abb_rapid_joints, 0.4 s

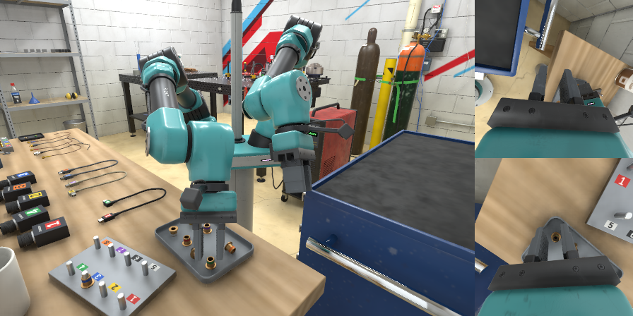R joints 1 60 52 148 -43 21, 879 -204 924, 47 -7 -88, -15 -99 0, 25. L joints -25 55 74 -47 41 -78, 812 -20 1000, 47 1 -88, 66 -67 34, 25. Camera 1264 -222 1250, -92 16 -37, 17 99 0
T_ROB_R: MoveAbsJ [1.1,59.5,52.0,147.9,-42.5,21.4], vmax, fine, tool0;
T_ROB_R: g_MoveTo 24.8;
T_ROB_L: MoveAbsJ [-24.8,55.2,74.5,-47.5,41.0,-78.1], vmax, fine, tool0;
T_ROB_L: g_MoveTo 25.3;

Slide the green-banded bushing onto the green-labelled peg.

T_ROB_R: MoveAbsJ [1.4,60.4,52.1,147.4,-41.6,21.8], vmax, fine, tool0;
